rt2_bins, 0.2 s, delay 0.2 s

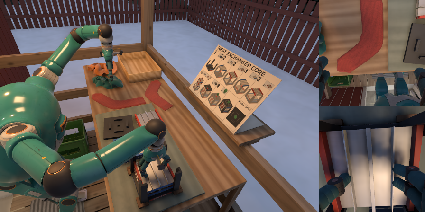R 559 -383 91, 0 0 -100, -99 -11 0, 62, tips 0 -41 145, 12 39 147, -12 39 147. L 439 207 244, 0 0 -100, 0 -100 0, 126, tips 0 75 145, 12 -74 147, -12 -74 147. Camera 436 -808 770, 23 75 -61, 96 -26 4

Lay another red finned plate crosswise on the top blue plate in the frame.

0 128 128 150 128 127 106 107 128 124 128 128 132 128 128 132 128 128 128 128 128 128 128 0 128 128 128 128 128 128 128 128 128
